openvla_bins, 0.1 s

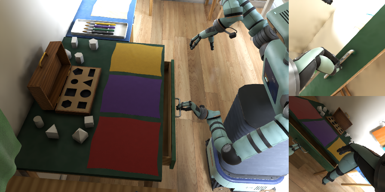R 278 -232 1171, -4 65 76, -100 -5 -1, 81, tips 13 -10 103, 18 89 104, 3 90 105. L 175 60 1264, -97 10 21, 22 64 73, 0, tips 13 -35 103, 17 -40 103, 4 -37 103. Base. Camera 1728, 5 -65 -76

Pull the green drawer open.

128 128 128 128 128 128 255 128 128 128 128 128 128 128 128 128 136 129 128 127 131 126 0 128 128 128 128 128 128 128 128 128 128 128 128
